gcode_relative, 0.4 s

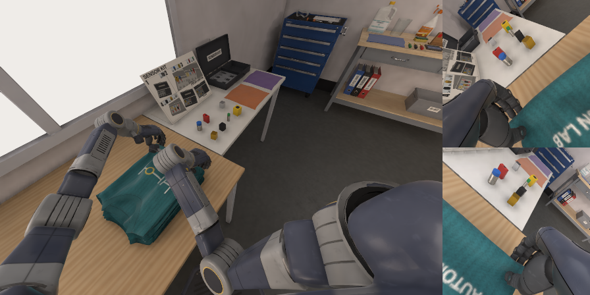R 497 -47 888, 0 0 -100, 70 -72 0, 15, tips 16 31 125, 20 62 125, 4 61 125, -13 63 122, -28 62 109. L 674 93 888, 0 0 -100, -54 84 0, 18, tips 12 -29 124, 22 -62 124, 4 -63 125, -12 -62 122, -28 -63 109. Base. Camera 108 -24 1455, 62 -21 -76, -32 -95 0

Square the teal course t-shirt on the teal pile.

T1 G91 G1 X2.7 Y-4.5 Z0.5 A0.0 B0.0 C0.0 S28.3
T1 M100 (thumb) -0.1 -3.9 0.0
T1 M100 (index) 1.2 4.3 1.1
T1 M100 (middle) 0.0 5.4 1.0
T1 M100 (ring) 0.1 5.9 -0.2
T1 M100 (little) 0.0 6.2 0.0
T2 G91 G1 X3.4 Y-3.6 Z0.2 A0.0 B0.0 C0.0 S30.3
T2 M100 (thumb) 4.5 2.1 0.3
T2 M100 (index) -1.1 -5.8 1.0
T2 M100 (middle) 0.0 -5.5 0.0
T2 M100 (ring) 0.0 -6.6 0.0
T2 M100 (little) -0.1 -6.6 0.0
